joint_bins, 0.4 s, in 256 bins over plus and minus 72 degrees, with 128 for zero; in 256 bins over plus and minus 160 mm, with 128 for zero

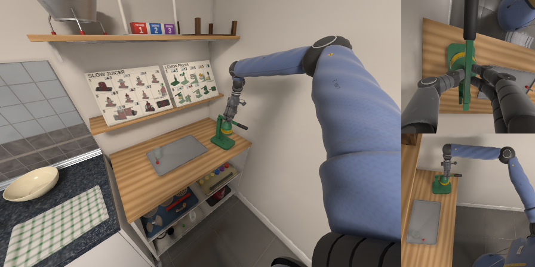R joints 116 39 -135 66 -71 38 -5, 912 -497 1095, -6 15 -99, -48 86 16, 8, tips 0 -17 176, 15 14 178, -15 14 177. Torso joints 759. Base. Camera 143 -34 1591, 78 -24 -58, -30 -96 0

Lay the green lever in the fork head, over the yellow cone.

126 129 129 128 130 126 129 0 128 128 128 128 128 128 128 128 128 128 128 128 128
